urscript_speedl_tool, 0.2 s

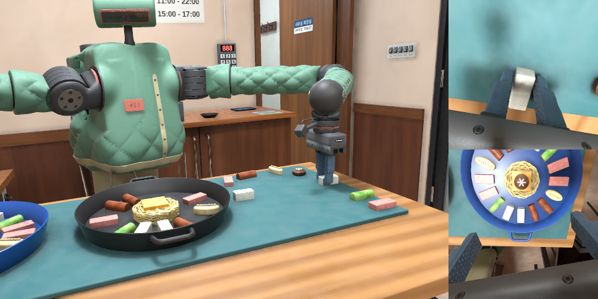R -521 22 607, 0 100 0, -81 0 -58, 110. L 251 281 890, 0 100 0, -30 0 95, 27. Base. Camera 313, -1 22 98, 100 5 0

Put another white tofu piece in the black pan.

speedl(in_tool([-0.002, 0.001, 0.000, 0.00, 0.00, 0.00]), a=5) # right
rq_move(0) # right
speedl(in_tool([0.000, 0.001, 0.022, 0.01, -0.02, 0.00]), a=5) # left
rq_move(196) # left
set_base([0.000, 0.000, 0.00])
